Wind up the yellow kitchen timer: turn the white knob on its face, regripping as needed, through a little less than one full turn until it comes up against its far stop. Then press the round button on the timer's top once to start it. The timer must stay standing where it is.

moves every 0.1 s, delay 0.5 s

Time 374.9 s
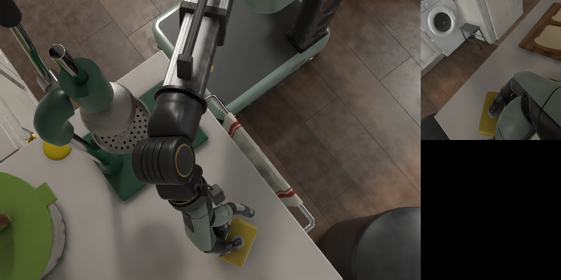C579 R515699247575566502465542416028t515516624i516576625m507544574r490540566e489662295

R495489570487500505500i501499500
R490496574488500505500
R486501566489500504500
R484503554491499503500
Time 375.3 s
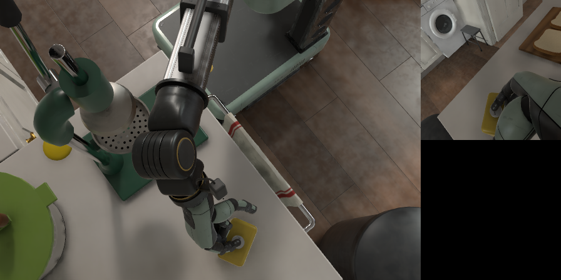C579 R515694249574567501465540415037t515512624i513585625m507544574r490540566e490658298

R487503535494499502500
hold
hold
R498500502500500500500
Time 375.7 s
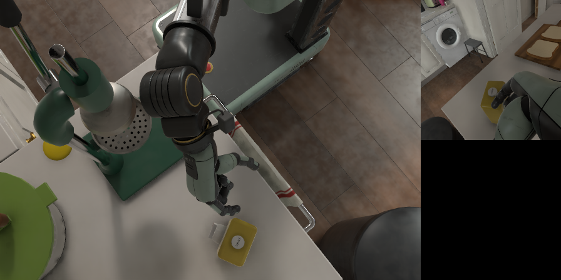C579 R515690267570571491463526411045t515506624i515588625m507544574r490540566e492658321

R499499501
hold
hold
hold
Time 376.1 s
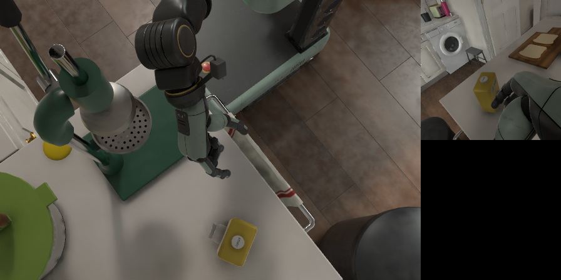C579 R511691281568572486463518409045t515506624i515587625m507544574r490540566e490661337

hold
hold
hold
hold
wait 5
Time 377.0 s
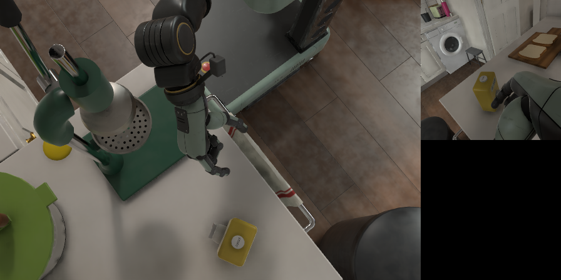C579 R511691281568572486463518409045t515506624i515587625m507544574r490540566e490661337

hold
hold
hold
hold
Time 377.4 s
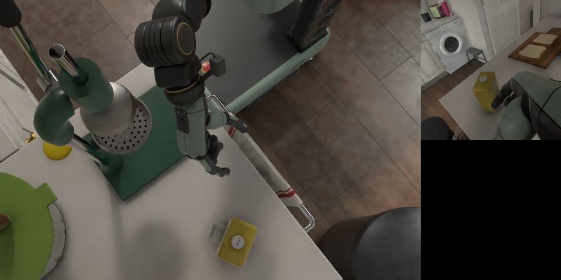C579 R511691281568572486463518409045t515506624i515587625m507544574r490540566e490661337

hold
hold
hold
hold
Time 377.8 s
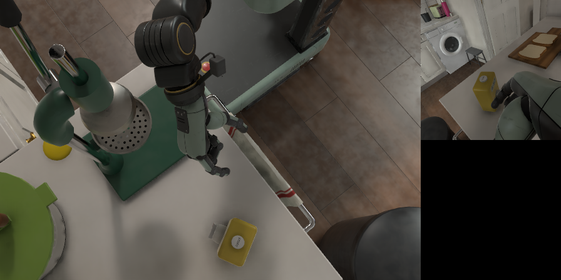C579 R511691281568572486463518409045t515506624i515587625m507544574r490540566e490661337

done
